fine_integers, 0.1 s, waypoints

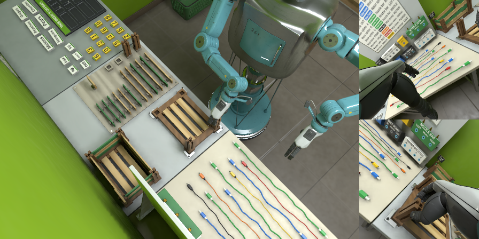R 484 47 111, 2 0 -100, 99 -12 2, 22, tips 14 28 124, 24 66 125, 7 66 125. L 407 389 219, 0 0 -100, -100 0 0, 96, tips 15 12 123, 21 -106 124, 4 -106 125. Base. Camera 1031 268 1476, -29 -24 -92, -64 77 0
48415,4658,11146,23451,20697,220,2234,1425,2827,12392,2372,6562,12480,661,6561,12542,40719,38901,21946,22217,-22206,-10,9600,1522,1199,12310,2118,-10566,12424,411,-10620,12529,0,0,0

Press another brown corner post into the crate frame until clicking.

48433,4628,9828,23537,20592,178,801,1707,5798,11261,2186,5215,12046,552,5051,11843,40734,38861,21902,22216,-22205,-12,9600,1522,1199,12310,2118,-10566,12424,411,-10620,12530,9,1,-1
